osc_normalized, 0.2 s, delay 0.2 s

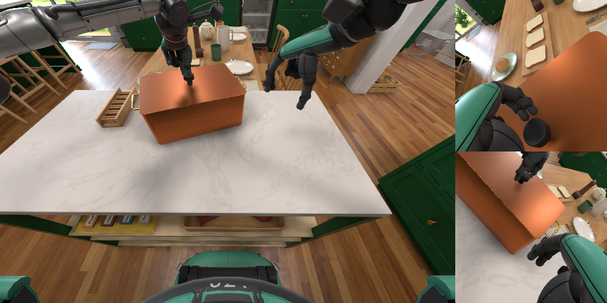R 470 -131 222, -1 -1 -100, 82 57 -1, 76, tips 15 1 124, 23 92 125, 6 92 125, -10 41 66, -22 39 59. L 661 135 172, 0 0 -100, -94 -35 0, 52, tips 15 -13 125, 24 -81 126, 7 -80 126, -10 -41 62, -21 -40 56. Base. Head 0 43. Camera 150 0 418, 61 0 -79, 0 -100 0

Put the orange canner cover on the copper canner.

[0.000, 0.000, 0.000, 0.000, 0.000, 0.000, -0.59, 0.000, 0.000, 0.000, 0.000, 0.000, 0.000, 0.000, 0.000, 0.000, 0.000, 0.000, 0.000, 0.000, 0.000, 0.000, -0.025, 0.034, 0.163, 0.000, 0.000, 0.000, -0.08, 0.000, -0.006, 0.000, 0.000, 0.000, 0.000, 0.000, 0.000, 0.000, 0.001, 0.005, 0.012, 0.001, 0.003, 0.009, 0.000, 0.000, 0.000, 0.000, 0.000]
